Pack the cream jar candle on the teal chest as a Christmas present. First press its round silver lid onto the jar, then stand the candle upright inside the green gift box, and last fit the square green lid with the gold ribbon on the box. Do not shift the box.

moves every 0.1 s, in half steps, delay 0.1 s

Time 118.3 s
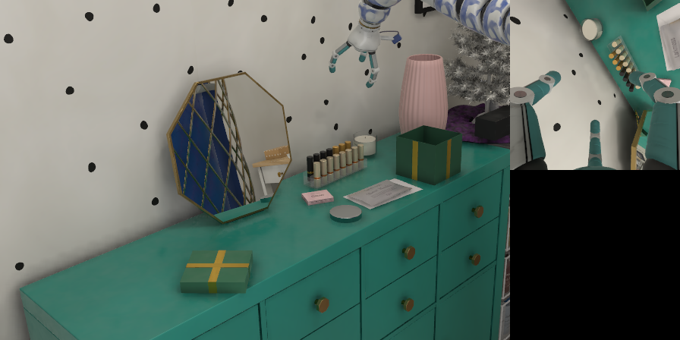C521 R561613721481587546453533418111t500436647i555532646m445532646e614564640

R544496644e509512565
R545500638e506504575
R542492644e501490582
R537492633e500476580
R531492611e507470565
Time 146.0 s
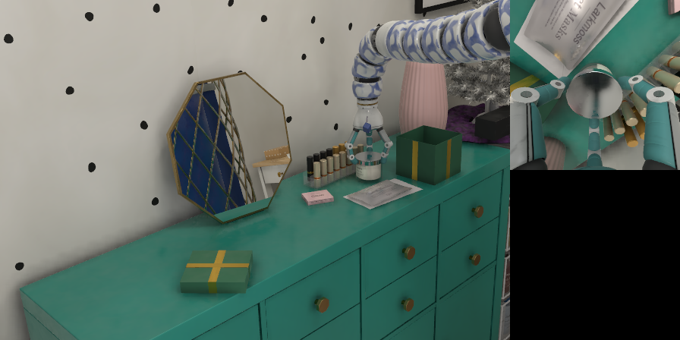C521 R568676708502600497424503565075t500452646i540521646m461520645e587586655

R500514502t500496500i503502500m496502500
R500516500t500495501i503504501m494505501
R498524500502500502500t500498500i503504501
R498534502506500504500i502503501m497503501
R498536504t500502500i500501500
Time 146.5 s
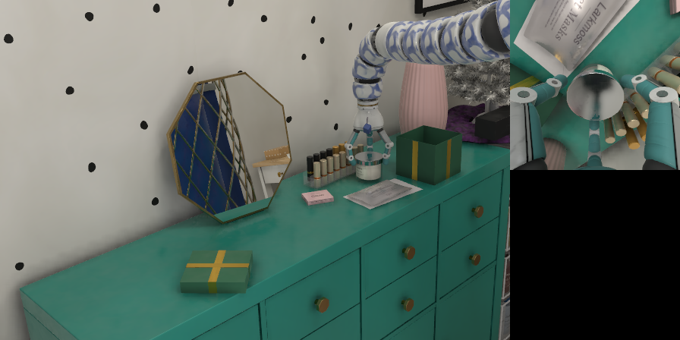C521 R568677708501600497424503565088t500446646i545525646m455525646e587587654

R498534504
R498528504
hold
R500516504
Rt500506500i495497500m506497500
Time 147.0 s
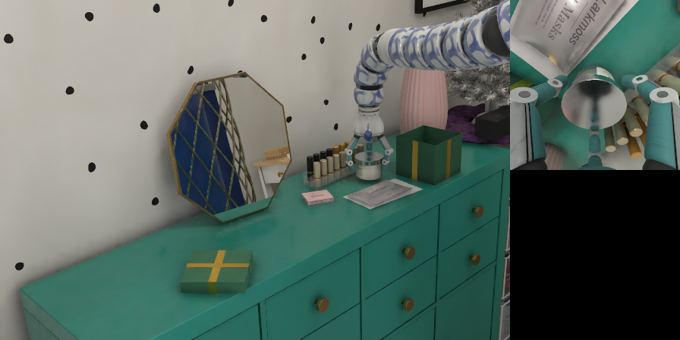C521 R568681708500600500424500565088t500448646i545526646m454526646e588590652

Rt500512500i489494500m511494500
Rt500512500m511494500
Rt500511500i490494500m510495500
Rt500507498i491495498m509496498
Rt500519495i476486492m523487492
Rt500530489i464479483m536479483
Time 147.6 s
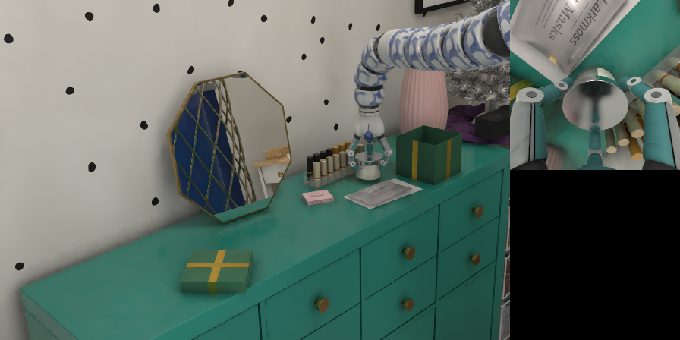C521 R568681708500600500424500565071t500457647i538522647m463522647e588590652

Rt500531490i463478483m537479483
Rt500530490m536479483
hold
Rm536478483
Ri464479483
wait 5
R500508506
hold
hold
R498488504
R498466504498500502500
R498434504
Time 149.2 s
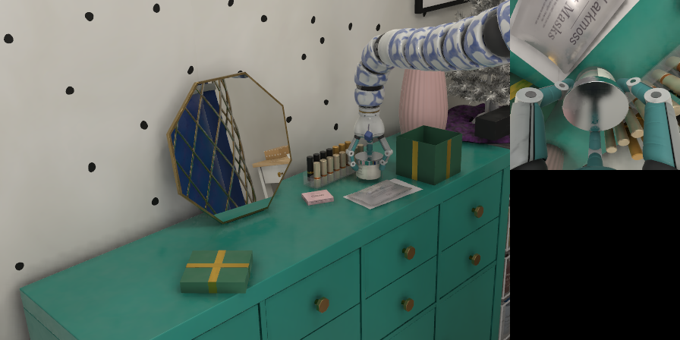C521 R568681708500600500424500565068t500459646i536521646m463521646e588590652

R498410504
R498386506500498500500
R498376506e520434480
R499372508500496498500
R503372510500496500500
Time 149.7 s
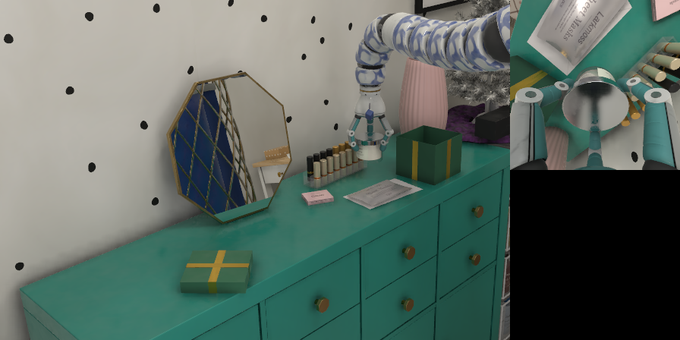C521 R568663708499600500424499564068t500459646i536521646m463521646e590583650

R522382522498494500500
R543396534498494500500
R568422548498492500500e554440522
R590450553498492498500e562454527
R611474547498492498500e579470520
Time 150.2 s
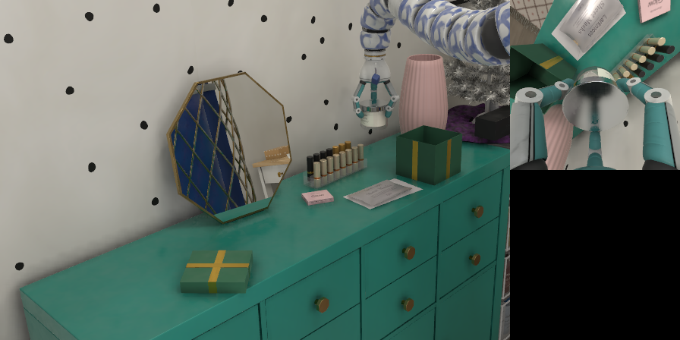C521 R574641712499600500421499561068t500459646i536522646m463521646e594572652

R623488538500494498500
R631496523500494500500
R634502511500494500500
R614512501500494500500e618514483
R591520495e618526485
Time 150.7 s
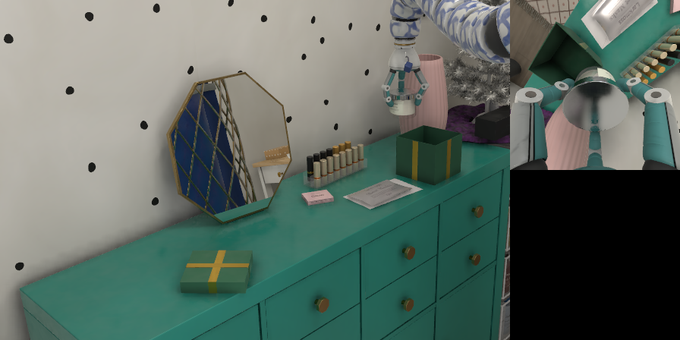C521 R597637717499600500418500557068t500459646i536522646m463521646e609570656

R569530494500496498500e610534485
R551538492e599536488
R533546495498496500500e587538493
R518544497e569532496
R506530500
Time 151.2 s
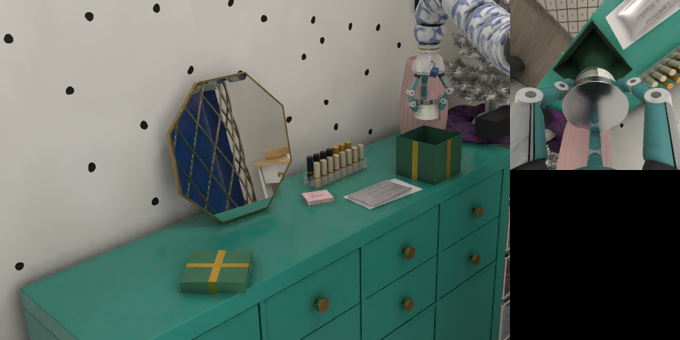C521 R612642716500600500417500555068t500459646i536522646m463521646e626578655

hold
hold
hold
R502504506
hold
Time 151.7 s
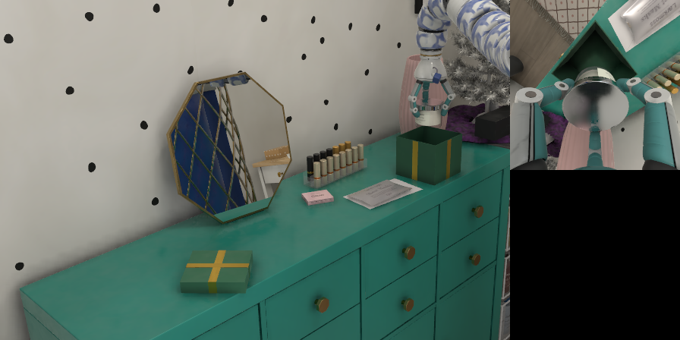C521 R612645715500600500416500554068t500459646i536522646m463521646e629581655

hold
R500520506500502500500e537508495
R500540506e540526499
R500570504
R496592504500502500500
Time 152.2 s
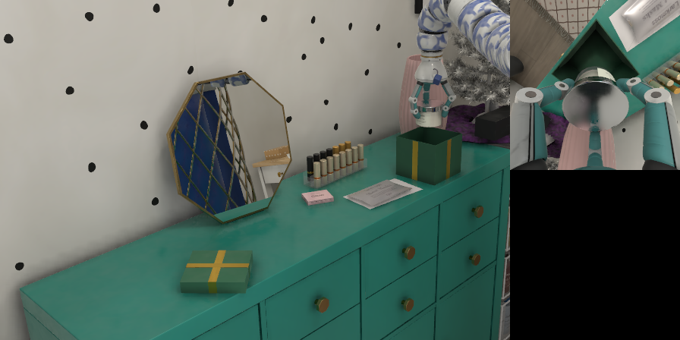C521 R613647715500600500416500555068t500459646i536522646m463521646e630583655

R496608504
R496616506
R499608508e507542485
R499592508t500529491m536477483
R497570510
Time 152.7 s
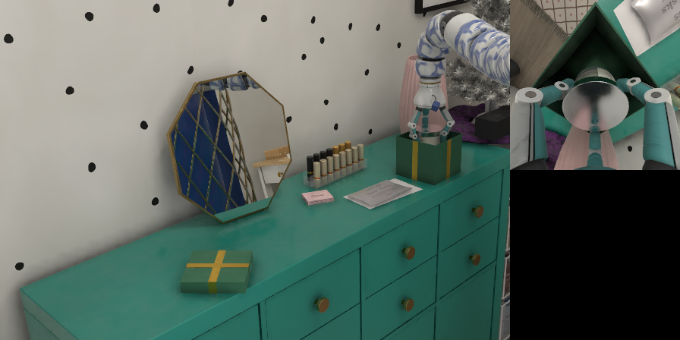C521 R613667714500600499417501555068t500459646i536522646m463521646e628594654

R501556508
R501546508
R499538508
R500532506
R500528504t500522494i472483489m528482489
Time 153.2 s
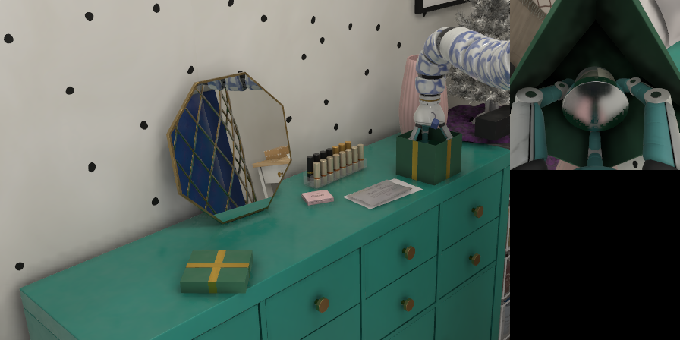C521 R613678715500600500417500555068t500459646i536522646m463521646e625598654

Rt500508499i490494498m510494498
R502514506t500499500i501500500m499500500
Rt500497500i503502500m497502500
Rt500495500i504502500m496502500
Rt500492500i507504500m493504500
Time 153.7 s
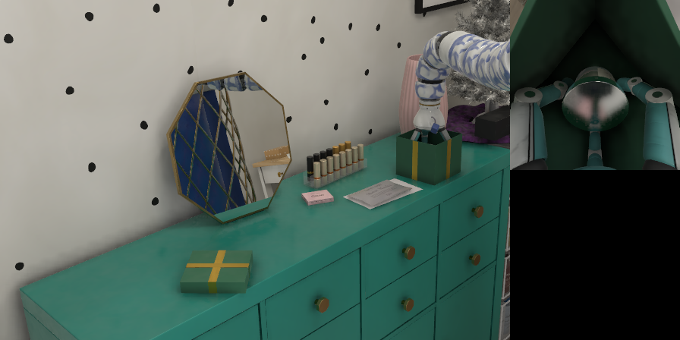C521 R612681715500600500417500555073t500456646i538523646m461522646e624599654

hold
Ri504502500m497502500
Rm498501500
hold
hold
Rt500499500
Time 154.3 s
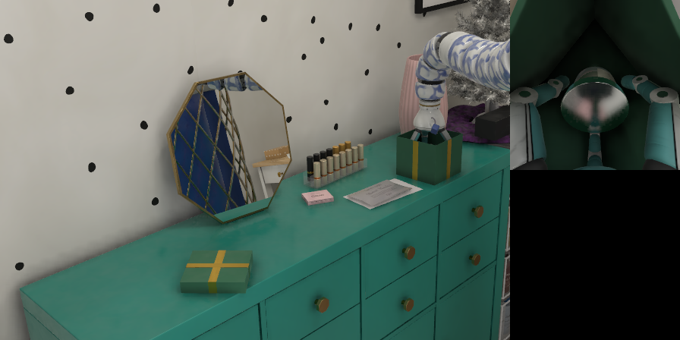C521 R613681715500600500417500555087t500448647i545526646m455525646e624600654

Rt500499501
Rm499502500
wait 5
R499506508t500500499
hold
hold
R501504508
hold
Rm500500501
hold
R500502506
R500486506500500500500
